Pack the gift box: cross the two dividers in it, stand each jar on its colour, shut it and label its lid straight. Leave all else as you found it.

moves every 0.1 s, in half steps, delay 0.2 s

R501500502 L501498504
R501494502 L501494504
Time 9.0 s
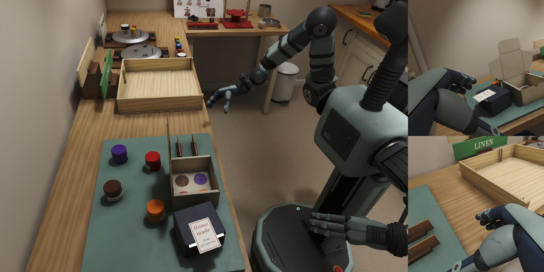C541 R527658477455564437431520570080t513490603i518589604m503590605r489590602e602567471 L584636339458567561590540518081t513510603i518411604m503411605r489410602e686648314

R501482504e500482500 L501480502e500482500
R503464503e498464501 L503462501e500464500
R503450503e500452500 L503448503e499452498
R501444504e508452498 L503444503e497450497
R501448502e508456498 L501448502e497452497
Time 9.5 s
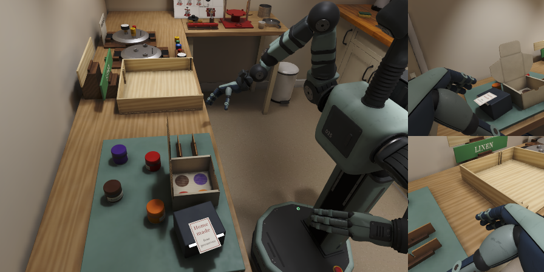C541 R527651477456564437431520570080t513490603i518589604m503590605r489590602e602561471 L584629339458567561590540518081t513510603i518411604m503411605r489410602e686642313

R501456502e501458497 L501456502e497456499
R503460501e496460499 L501460504e500458500
R501462504e492458500 L501462504e503460501
R501472504e484464503 L503470503e505464503
hold
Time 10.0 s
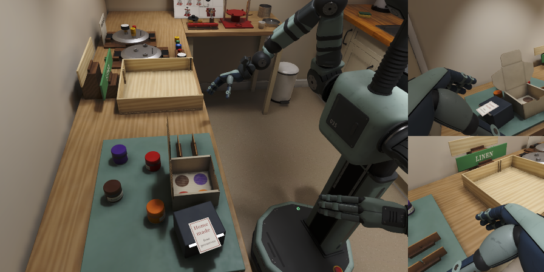C541 R527639477455564437431520570080t513490603i518589604m503590605r489590602e603550471 L584617339458567561590539518081t513510603i518411604m503411605r489410602e686630313

hold
hold
L501496502
hold
B501500500
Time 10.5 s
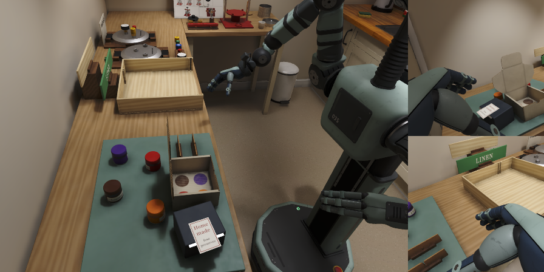C541 R527637477456564437431520570080t513490603i518589604m503590605r489590602e602547471 L584615339458567561590539518081t513510603i518411604m503411605r489410602e686628314

B507502497
B518504492
B531507487
B542508483
R491504497 B550510480
B554511478
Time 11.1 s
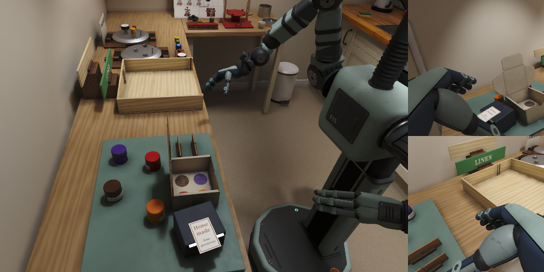C541 R521637477454564438433520571080t513490603i518589604m503590605r489590602e592547467 L575615337459567562590540516081t513510603i518411604m503411605r489410602e672628307

B555511478
B552510479
B547509481
B538508484
B528506489
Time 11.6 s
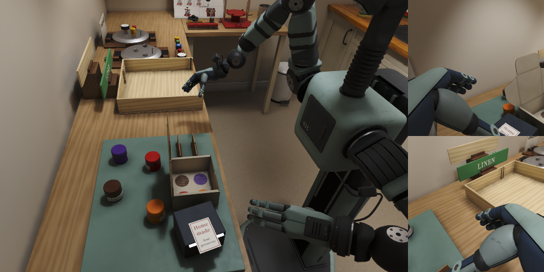C541 R498638474449564442439520576080t513490603i518589604m503590605r489590602e570547460 L541616330465567565592539509081t513510603i518411604m503411605r489410602e637628294

B515503494
hold
hold
hold
hold
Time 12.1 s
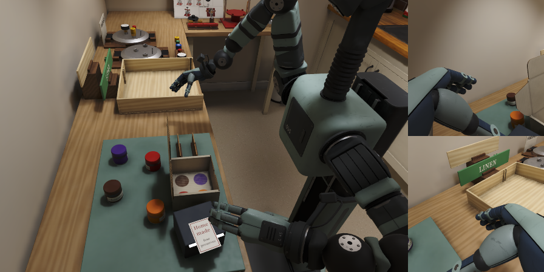C541 R490637474448564444441520578080t513490603i518589604m503590605r489590602e564547458 L529615329467567566592539506081t513510603i518411604m503411605r489410602e627628291

hold
hold
hold
hold
hold
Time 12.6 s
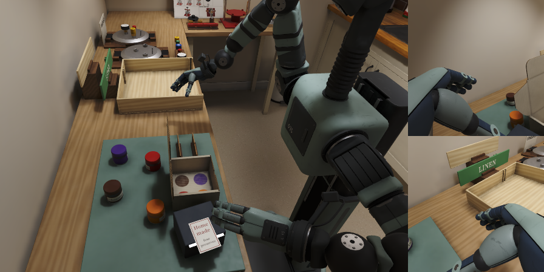C541 R490638473448564444441520578080t513490603i518589604m503590605r489590602e564547458 L529616329467567566592539506081t513510603i518411604m503411605r489410602e627628291

Rr500499500
Ri501500500m501500500r500483501
Ri502500500r501456489
R501500502m502500500r502447464
Rr502465456
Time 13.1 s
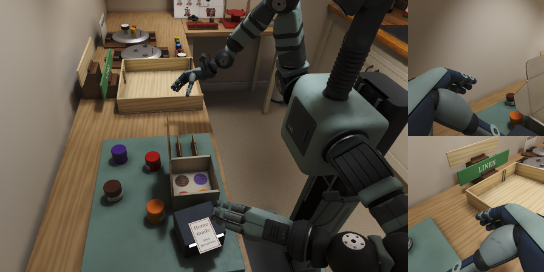C541 R490637474448564444441520578080t513490603i518589604m504590605r490579603e564547458 L529615329467567566592540506081t513510603i518411604m503411605r489410602e627628291

Rr501488466
hold
hold
R505506496502494499500t500502501i500496501m500498500r500500498
R509512489506486500500t500505501i500492501m500495500
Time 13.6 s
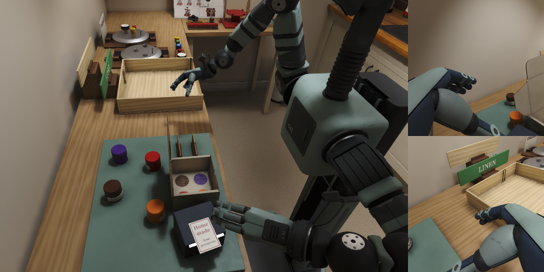C541 R490637474448564444441520578080t513489603i520589604m505590605r491534557e564547458 L529615329467567566592540506081t513510603i518411604m503411605r489410602e627628291

R514524477511476501500t500508501i500490501m500492500
R516534466515466502500t500510501i500490500m500490500
R520542456517456501500t500510501i500490500m500489500
R523546453521452500500t500507500i500489500m500489500
R522546451521450500500t500504499i500489500m500489500e454524512
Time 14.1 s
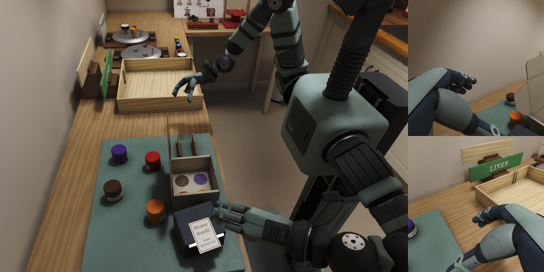C541 R494643467459569440426513566067t513498605i520576605m505580605r491534555e559549465 L529615329467567566592540506081t513510603i518411604m503411605r489410602e627628291

R524546449521450502500t500503498i500489500m500489500e448528495
R524546449521452502500t500506499i500490500m500489500e453528502
R526546448521452502500t500509500i500495500e461526508
R524544449520450502500t500510500i500497500m500495500e463526501
R524546449519450500500t500511500m500496500e463528489
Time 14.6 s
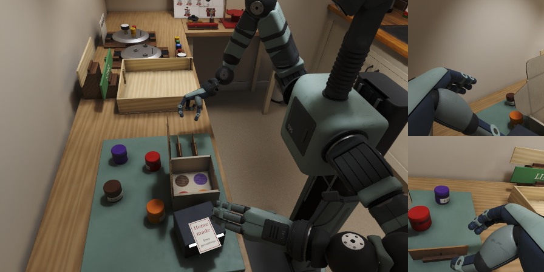C541 R500656454485580443405503530041t513508604i520560606m505563605r491534555e548555468 L529615329467567566592539506081t513510603i518411604m503411605r489410602e627628291

R522544451519454500500t500504499i500496499m500497499e466526479
R520538456519460500500t501516496i499490497m500490496r500500498
R515526468513470500500t500501500i501500500m500499500r501500500
R513516481508480500500t500501500i500501500m500500501
R506508494t499496502i501505501m500505502r500500501
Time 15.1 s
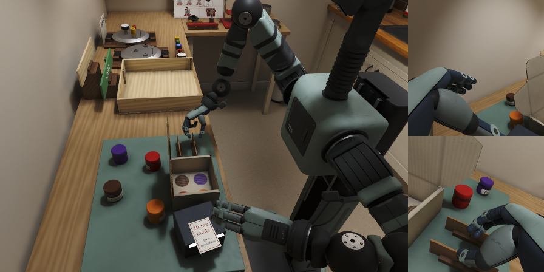C541 R506667441505589455401500490017t513524603i519552604m505554603r491534554e540561463 L529615329467567566592540506081t513510603i518411604m503411605r489410602e627628291

R503502501501498502500
hold
hold
hold
hold
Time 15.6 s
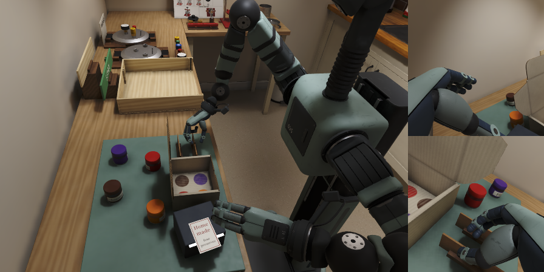C541 R507669439507590458401500484024t513520605i520557605m505558605r492534555e540562462 L529615329467567566592540506081t513510603i518411604m503411605r489410602e627628291

R503498503
hold
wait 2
R501508504t500505500i500498500m500497500
R501518504t500507500i500496500m500495500
R501528502m500495500
